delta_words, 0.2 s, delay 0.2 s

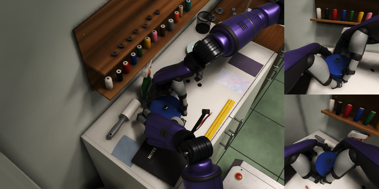R 66 1147 701, -4 92 -39, -92 12 38, 101, tips 27 -6 219, 26 165 221, 11 79 110, -17 74 98, -39 73 89. L 59 1185 666, 13 76 63, 96 6 -26, 133, tips 27 -1 218, 42 -165 219, 11 -156 219, -18 -73 99, -38 -72 89. Camera 2015, -3 83 56, 100 4 0

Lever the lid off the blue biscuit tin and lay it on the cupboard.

R left 1 up 12 tipaway 1 close 16t501532503i502470502m500500500r500501500l501500500 L down 2 near 1 tipaway 0 open 5t500503500i500497500m500497500r500501501l500500500
